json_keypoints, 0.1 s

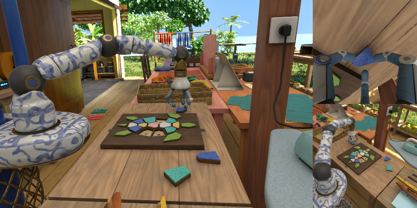R 593 320 27, 0 0 -100, 99 17 0, 47, tips 0 -32 133, 27 16 132, -27 16 133. Base. Camera 578 -705 348, -10 95 -28, 100 9 -4
{"arm": {"points": [593.4, 319.8, 147.2, 560.3, 313.8, 27.2, 626.4, 325.3, 27.1], "thumb": [0.0, -31.8, 132.7], "index": [26.8, 15.6, 132.1], "middle": [-27.4, 16.4, 132.9]}, "base": [0.0, 0.0, 0.000]}

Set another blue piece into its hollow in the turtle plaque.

{"arm": {"points": [594.3, 319.5, 141.9, 561.1, 313.4, 21.9, 627.4, 324.9, 21.8], "thumb": [0.0, -31.0, 132.7], "index": [27.0, 15.8, 132.2], "middle": [-27.2, 16.4, 133.0]}, "base": [0.0, -0.1, 0.000]}
